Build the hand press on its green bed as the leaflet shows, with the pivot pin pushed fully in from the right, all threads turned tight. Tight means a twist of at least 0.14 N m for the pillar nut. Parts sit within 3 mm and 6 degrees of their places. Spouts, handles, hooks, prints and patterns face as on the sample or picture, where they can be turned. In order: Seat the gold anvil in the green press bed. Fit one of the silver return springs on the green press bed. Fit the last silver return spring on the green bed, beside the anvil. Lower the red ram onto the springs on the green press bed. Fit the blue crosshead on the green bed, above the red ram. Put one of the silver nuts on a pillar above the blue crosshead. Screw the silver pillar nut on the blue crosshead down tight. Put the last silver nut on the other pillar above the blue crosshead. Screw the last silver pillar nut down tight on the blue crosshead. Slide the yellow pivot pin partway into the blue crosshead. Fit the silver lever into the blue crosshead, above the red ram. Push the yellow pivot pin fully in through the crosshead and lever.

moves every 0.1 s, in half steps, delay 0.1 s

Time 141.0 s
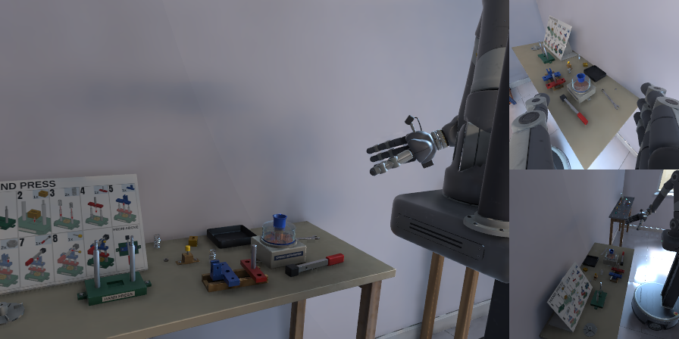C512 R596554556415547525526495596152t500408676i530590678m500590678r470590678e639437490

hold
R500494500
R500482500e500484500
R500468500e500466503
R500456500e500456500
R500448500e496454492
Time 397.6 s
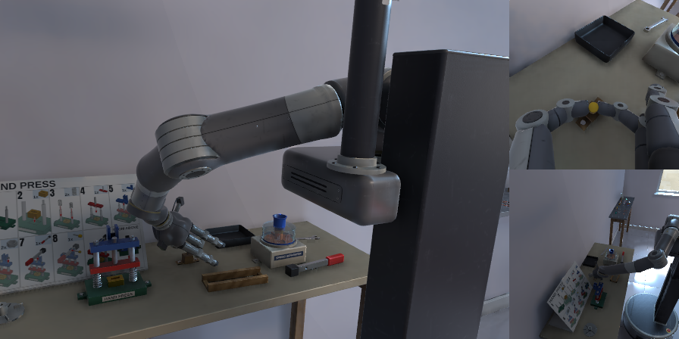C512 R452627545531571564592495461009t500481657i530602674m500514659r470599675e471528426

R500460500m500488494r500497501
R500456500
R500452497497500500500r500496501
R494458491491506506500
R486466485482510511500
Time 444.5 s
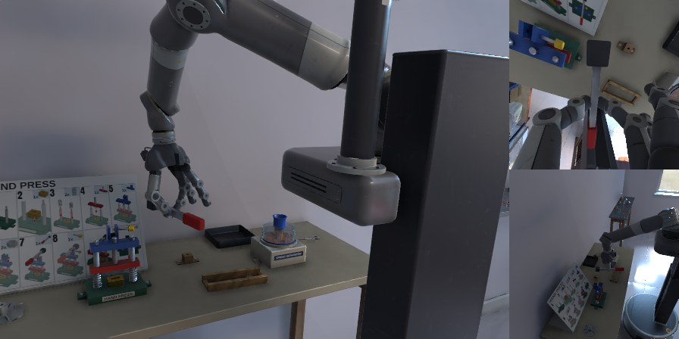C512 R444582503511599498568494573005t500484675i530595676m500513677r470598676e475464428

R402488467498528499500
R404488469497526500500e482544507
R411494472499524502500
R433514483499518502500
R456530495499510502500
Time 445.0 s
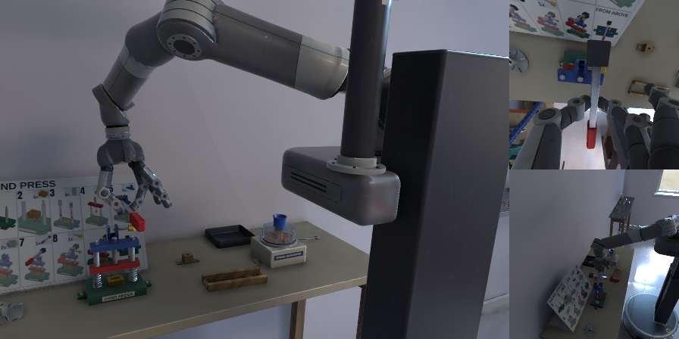C512 R417580494511599495584493553005t500484675i530595676m500513677r470598676e471476428

R478532506498504503500
R492524507
R501510506
hold
R500496500
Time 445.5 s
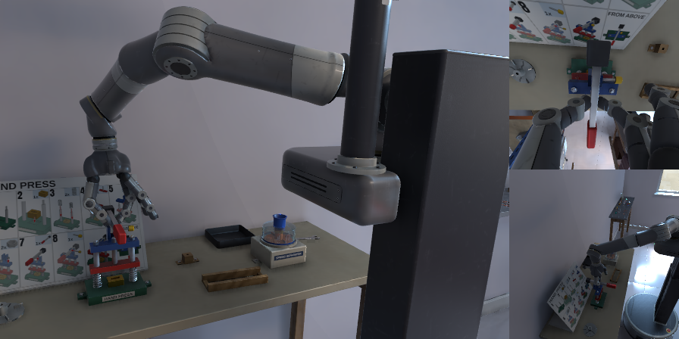C512 R411587494510599494587494549005t500484675i530595676m500513677r470598676e468483433

R502496501
hold
R502496501
hold
hold
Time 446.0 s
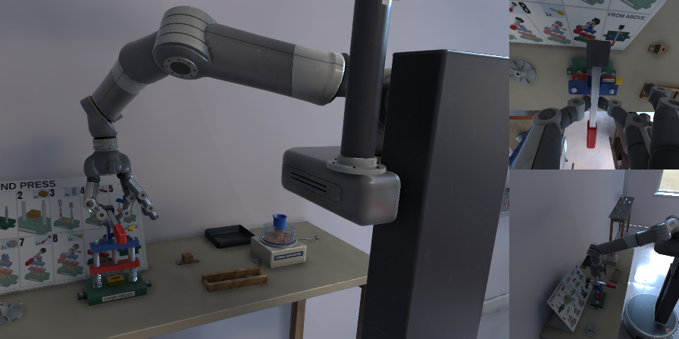C512 R411587494510599494587495549005t500484675i530595676m500513677r470598676e468483432

hold
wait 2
R503504500500500497500
R506508499501502496500
R504508501
R500506500
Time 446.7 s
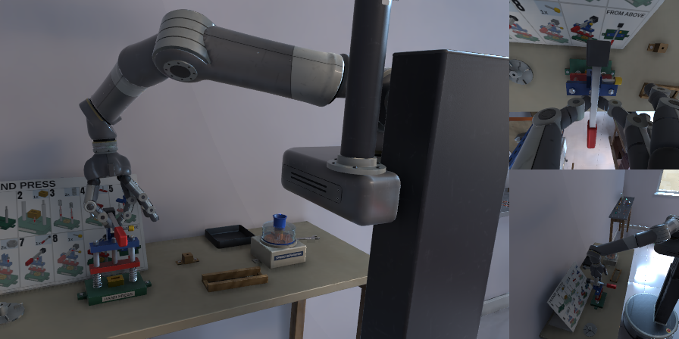C512 R411589494512599494587493548005t500484675i530595676m500513677r470598676e468484433

hold
R503500500
hold
hold
R500496500498500499500
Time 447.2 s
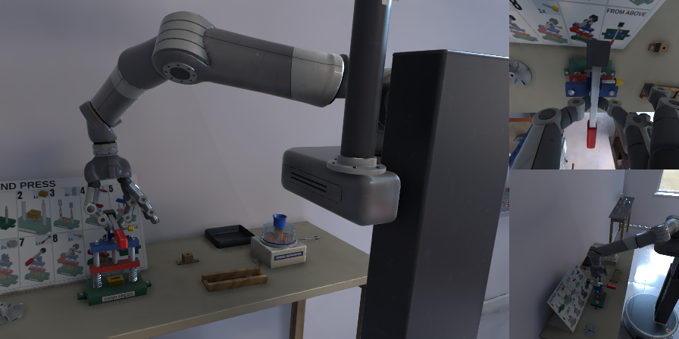C512 R412590494511599494587493548005t500484675i530595676m500513677r470598676e468485433

hold
hold
R500500500
R500502500500498500500
R500506500
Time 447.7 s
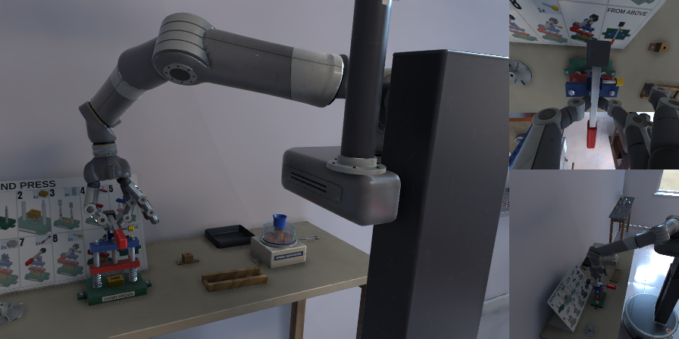C512 R411591494512599494587492548005t500484675i530595676m500513677r470598676e468486433

R501506498
R503502500
R502498501
hold
hold
R501496498
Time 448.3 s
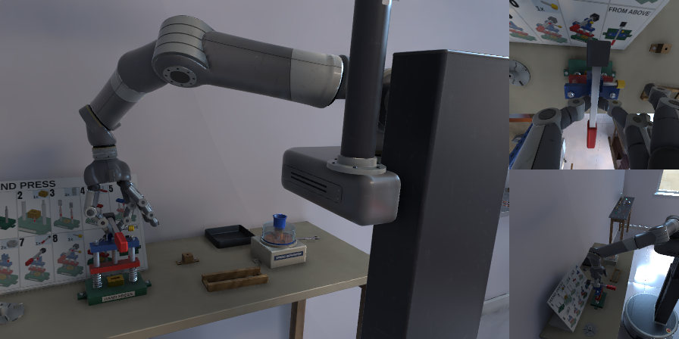C512 R411592495512599494587492549005t500484675i530595676m500513677r470598676e467487433

hold
hold
hold
R500504503
R500510503
R500510500
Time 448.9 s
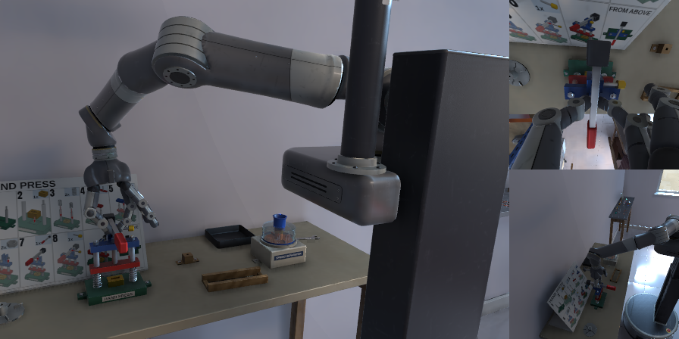C512 R411593495512599494587492549005t500484675i530595676m500513677r470598676e467487433

R501506498
R503504500
R503504500
hold
hold
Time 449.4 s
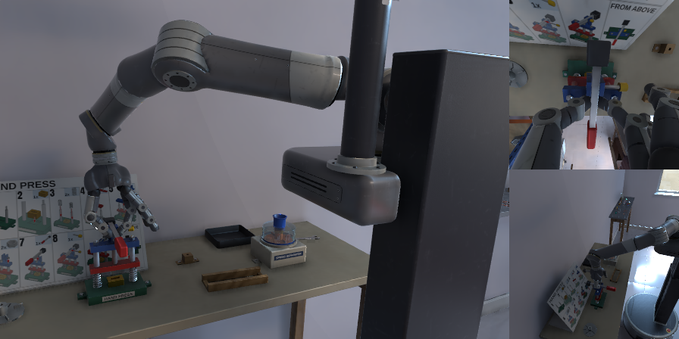C512 R411596494512599494587492549005t500485675i530595676m500513677r470598676e467488434

R500500500
hold
hold
R503500500499500502500
R503500500498502503500
R502500501498502503500
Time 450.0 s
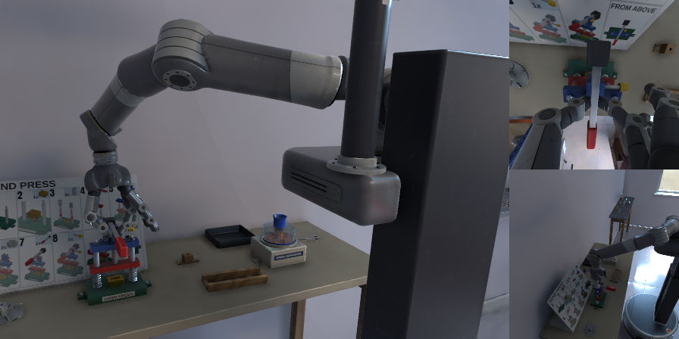C512 R411596494511599494587493549005t500485675i530595676m500513677r470598676e467488434

R502500501498500503500
R500500500498500503500
hold
R502500501498502503500
hold
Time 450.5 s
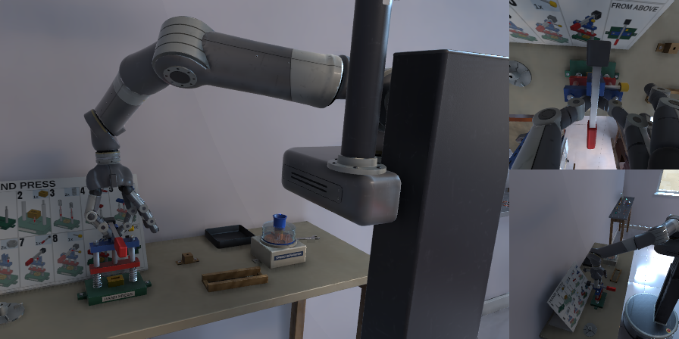C512 R411596494508599492588497548005t500485675i530595676m500513677r470598676e467487434

R502500501498500503500
R500500500498500503500
hold
hold
Ri500496501r500499500
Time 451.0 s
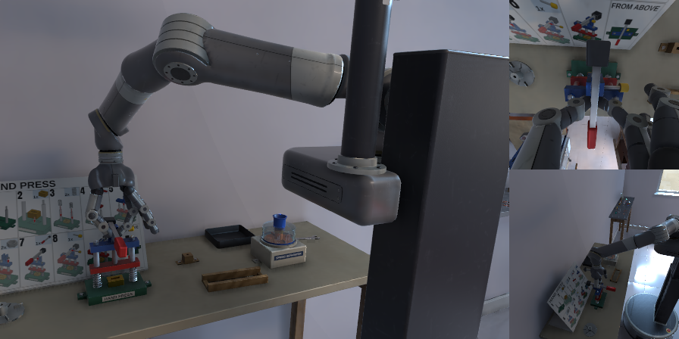C512 R411596495506599491588499548005t500485675i530595676m500513677r470598676e468486434

Ri500486505
R501500498i500486505
Ri500487504
Ri500491502
Ri500494501
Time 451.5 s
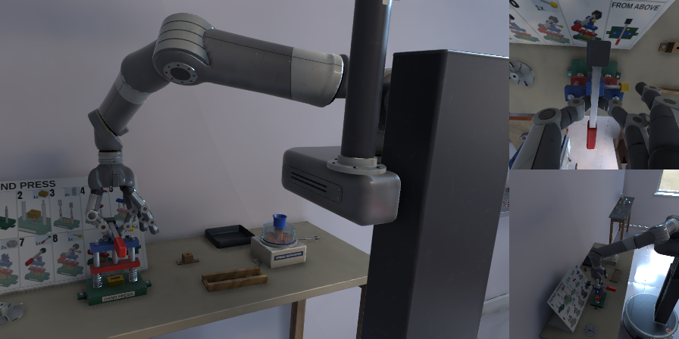C512 R411596494506599491588499548005t500485675i530580681m500513677r470597676e468486434

Ri500494500
hold
hold
Ri500494500
Ri500494500
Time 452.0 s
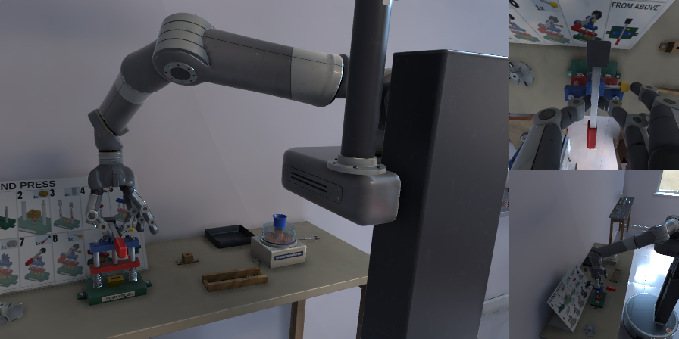C512 R412596494506599491588499548005t500485675i530572681m500513677r470597676e468486434

Ri500494500
Ri500494499
R502500501i500494499
Ri500494499
Ri500493499
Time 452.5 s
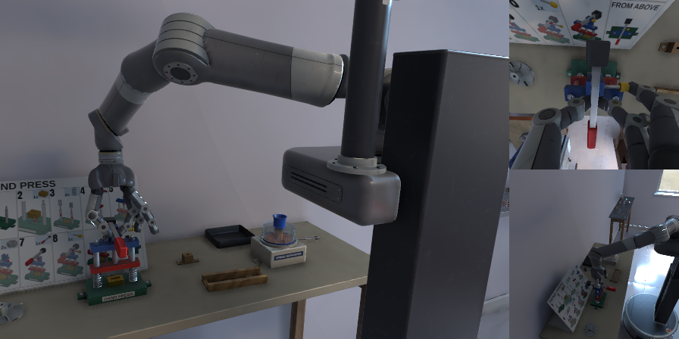C512 R412596494506599491588499548005t500485675i530564680m500513677r470597676e468485434

hold
hold
hold
R496500499
R491500496499498502500
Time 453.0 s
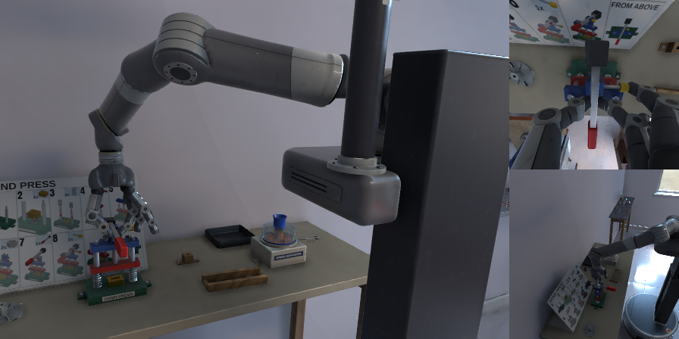C512 R412596494506599491588499548005t500485675i530564679m500513677r470597676e468485434

R489500494
R487500490
R487500490
R487500490
hold
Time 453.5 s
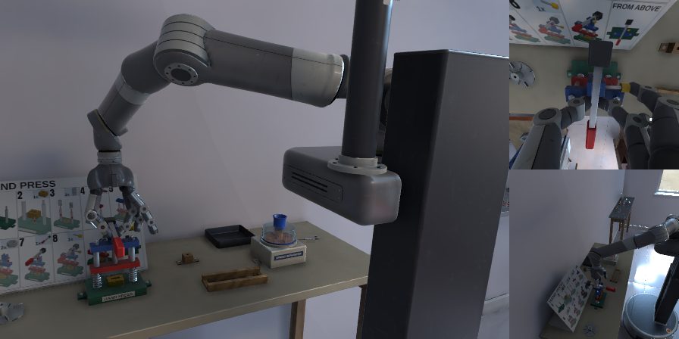C512 R411596494506599491588499548005t500485675i530565679m500513677r470597676e467486434

hold
R484500491499496502500e501506496
R481500489498496503500e501506496
R478500486
R476500485498496503500
hold
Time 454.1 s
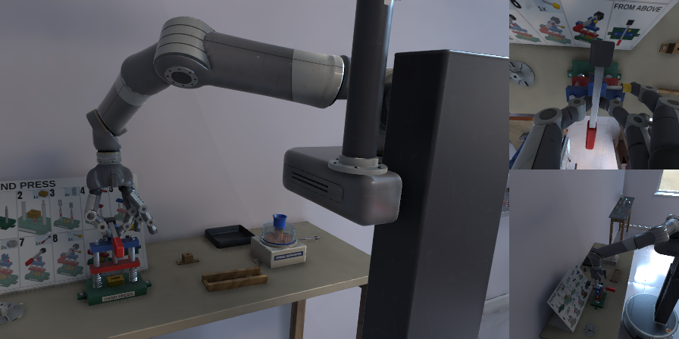C512 R411596494506599491588499548005t500487675i530567679m500515677r470597676e467487434

R476500485
hold
hold
Rt500501501m500480491
Rt500499503m500504500
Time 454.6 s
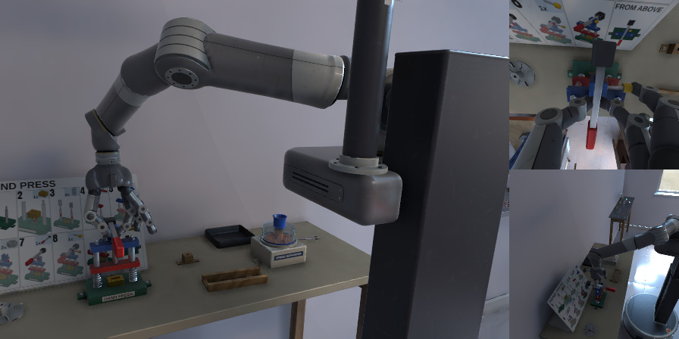C512 R410596494506599491587499548005t500488675i530569679m500516678r470597676e467488434

Rt500499504m500505500
Rt500499504
R486504489t500500501m500496499
R489502492t500501498m500489498
Rm500489499
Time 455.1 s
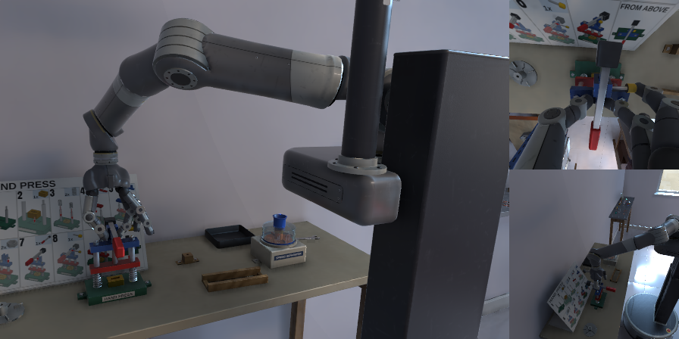C512 R409596493506599491587500549015t500486679i530575677m500524678r470597676e467488434

Rm500489499
Rm500488499
Rm500486497
Rm500484495
Rm500483494
Rm500483494
R487500488m500483494
R485500487m500483494
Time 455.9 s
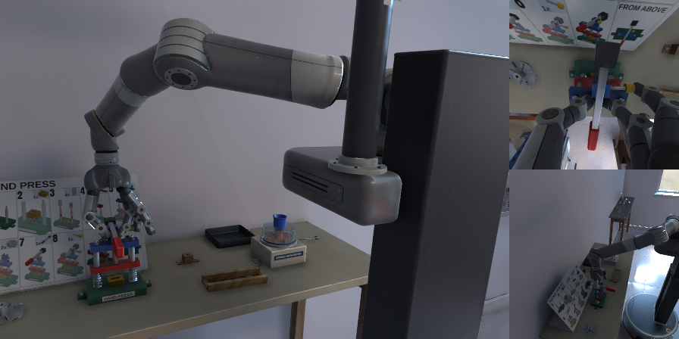C512 R409596494506599491587500549010t500487676i530572678m500521680r470597676e467488434

R482500487500498503500
R482500487500500500500m500483494
R482500487500500500500
R481502486500500500500
R481502486500500500500
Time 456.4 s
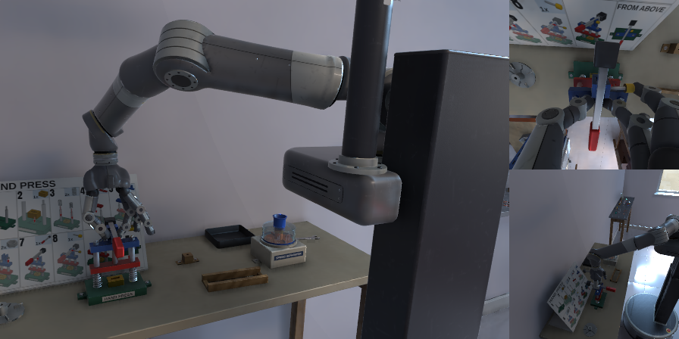C512 R409596494507599492588497547011t500487676i530572678m500521679r470597676e467489434

Rm500483494
R480502487499500502500
R478502486500500500500
Rm500483494
R479502485499498502500
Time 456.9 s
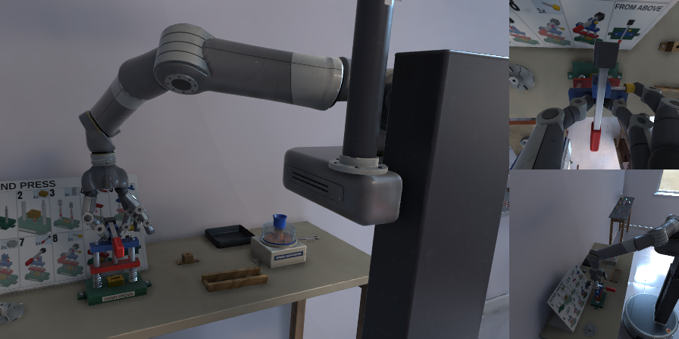C512 R409597494509599493589495546012t500487676i530572678m500522679r470597676e467490434

Rm500483494
R481502486
Rm500483494
Rm500487496
Rm500489496
Rm500491496
Rm500491497
Rm500491497
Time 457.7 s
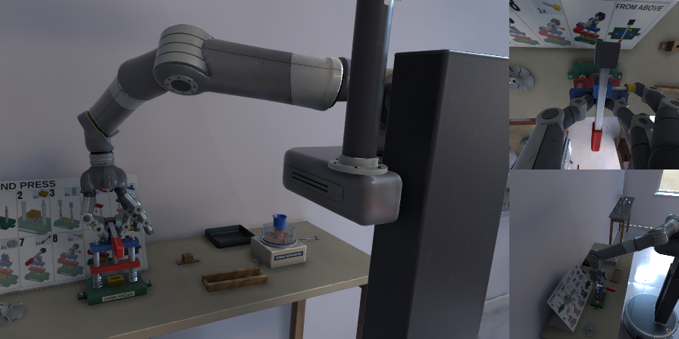C512 R408597493509599493589495545014t500487676i530574678m500525679r470597676e467490434

Rm500490498
R486500489
Rm500489499
hold
Rm500489499
hold
Rm500488498
Rm500488496
hold
R482502487m500490496
R479502485m500491496
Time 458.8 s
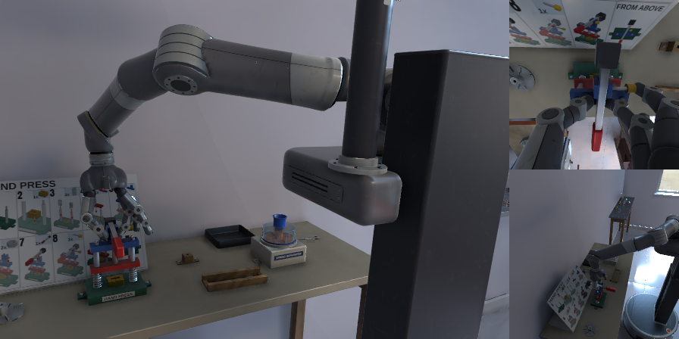C512 R408597493509599493589495545015t500487676i530574678m500526680r470597676e467490434

R479502485
R479502485499498502500m500488496
R479500485m500485496
hold
Rm500485497
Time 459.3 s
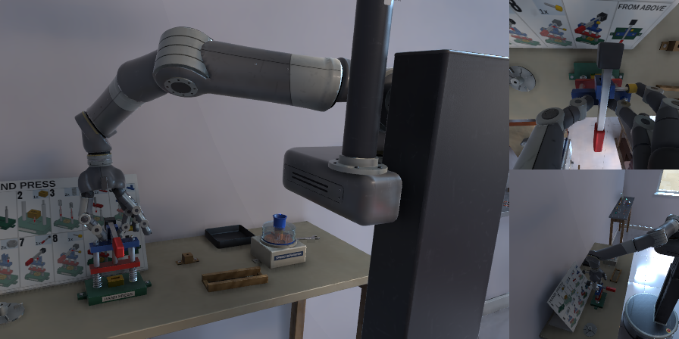C512 R407597493509599493589495544018t500487676i530575677m500529680r470597676e467491435

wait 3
Rm500484496
Rm500488497
Rm500490497
Rm500492498
Rm500493498
Rm500493498
Rm500493498
hold
hold
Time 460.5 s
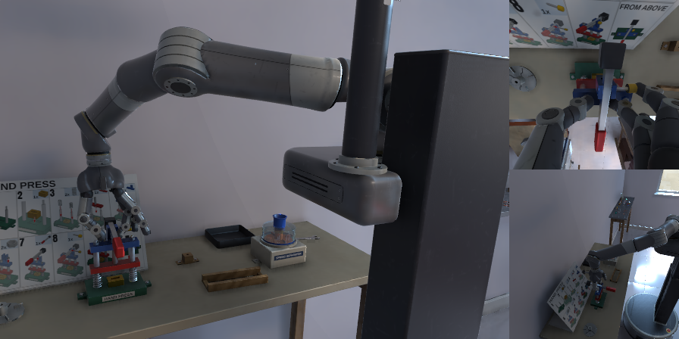C512 R407597493509599493589495545021t500487676i530575677m500532680r470597676e467491435

Rm500491499
Rm500490500
hold
Rm500489500
Rm500488498
Rm500505500
R485502486m500518502
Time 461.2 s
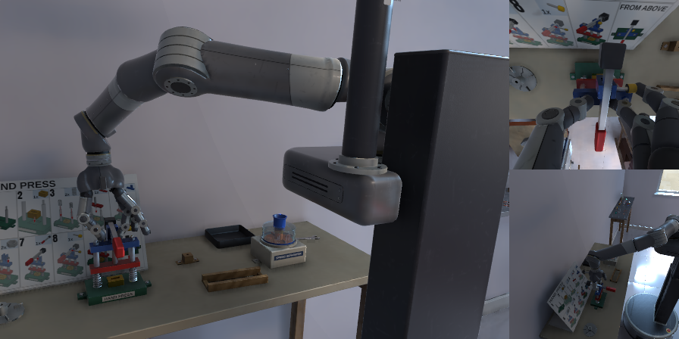C512 R407597493509599493589495545021t500487676i530575677m500532681r470597676e467491435

Rm500518502
Rm500518501
Rt500497501m500513499
R492500491t500496501m500509498
Rt500495501m500504498
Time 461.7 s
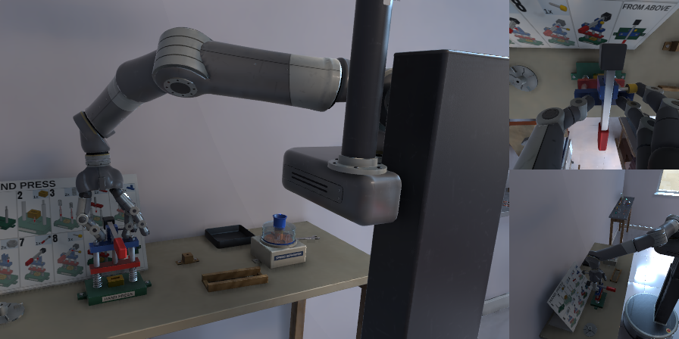C512 R406597492509599493589495545041t500489675i530576677m500553683r470597676e467491435

Rt500493502m500505498
Rt500492502m500506498
Rt500491503m500507498
Rm500508499
Rt500491504m500508500
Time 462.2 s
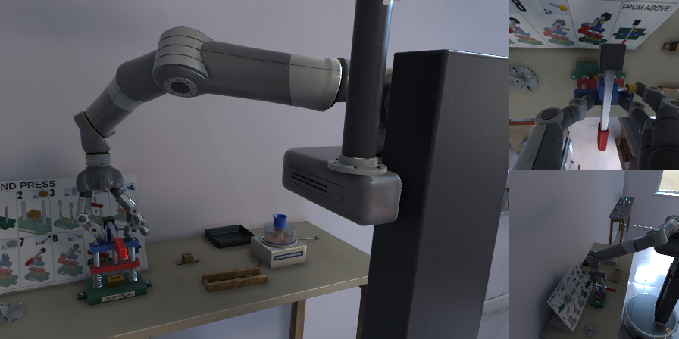C512 R406597492509599493589495545045t500488675i530575677m500556680r470597676e467491435

Rm500505501
Rt500491504m500502502
R488500489499498502500t500492504m500500502
R485500486498498503500m500500502
R484498485498498506500t500494503m500501502
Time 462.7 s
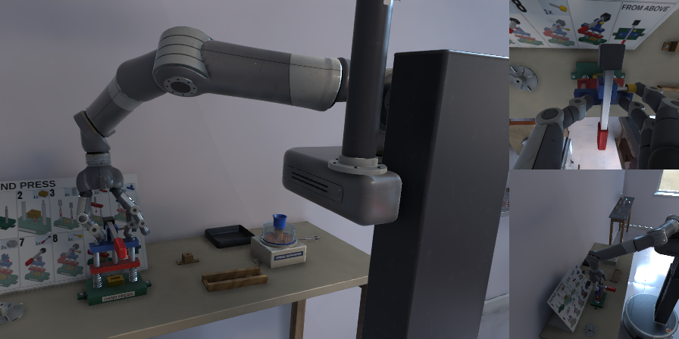C512 R406596492509599493589495545046t500487676i530575678m500556681r470597676e467491435

R482498487498498506500t500494502m500502501
R481498486t500494500m500503499
R481496486498496503500m500503497
Rt500494499m500501498
R485498487498498503500m500499499
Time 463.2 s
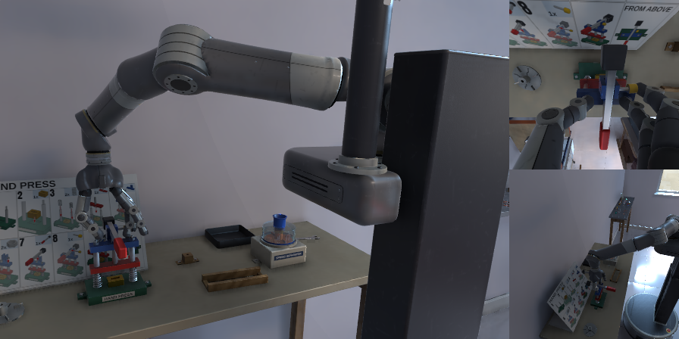C512 R405596492506599492589498545046t500488675i530577677m500558682r470597676e467490435

Rt500494501
Rt500495503
Rt500496505
Rt500497506
Rt500498505
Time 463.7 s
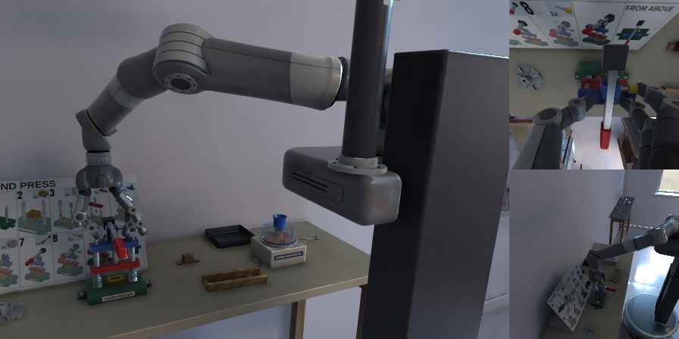C512 R405596492506599491590499545046t500487674i530577677m500557681r470597676e467490435

Rt500496505
R488502486t500494503
R486502485t500491502
R484502485t500488500
R482502484t500489497
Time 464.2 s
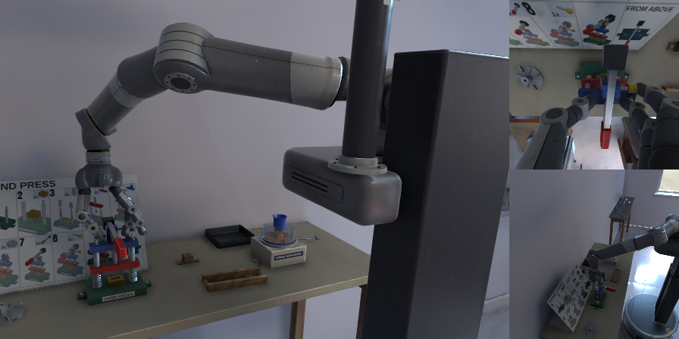C512 R404595492505599491590499545043t500491677i530577677m500557681r470597676e467490435

R479502482t500489497
R480502480t500488498
R482502484t500493501
R485498486t500502502
R487498488t500506503
